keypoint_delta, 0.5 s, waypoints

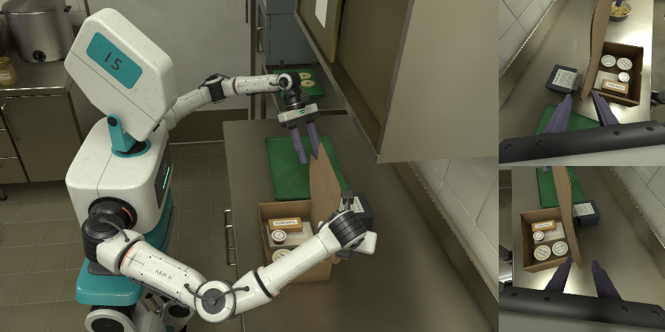R 243 848 756, 18 82 55, 95 0 -30, 48. L 200 848 1146, 29 82 -50, -87 0 -50, 48. Base. Camera 1916, 0 61 79, 100 0 0

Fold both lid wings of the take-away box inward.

R495538524535499492471499511 L504537476527501516470501483 B500500500
